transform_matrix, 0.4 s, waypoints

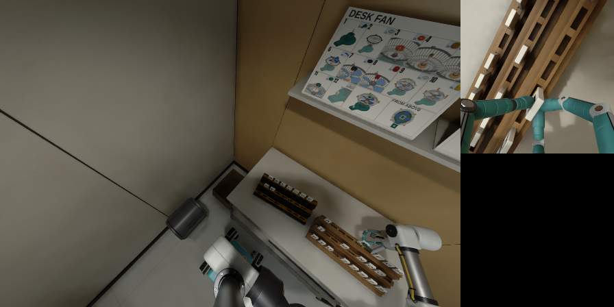R 564 -457 169, 0 0 -100, 100 1 0, 3, tips 0 -11 197, 3 5 197, -5 5 197. Base. Camera 35 36 1127, 41 38 -83, 67 -74 -1
matrix: -0.007 1.000 0.004 0.564 1.000 0.007 0.003 -0.457 0.003 0.004 -1.000 0.169; gripper: 0.003; thumb: 0.000 -0.011 0.197; index: 0.003 0.005 0.197; middle: -0.005 0.005 0.197
base: 0.000 0.000 0.000

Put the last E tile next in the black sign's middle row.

matrix: -0.024 1.000 -0.001 0.559 1.000 0.024 -0.001 -0.378 -0.001 -0.001 -1.000 0.215; gripper: 0.036; thumb: 0.000 0.018 0.185; index: -0.020 -0.019 0.182; middle: 0.020 -0.019 0.181
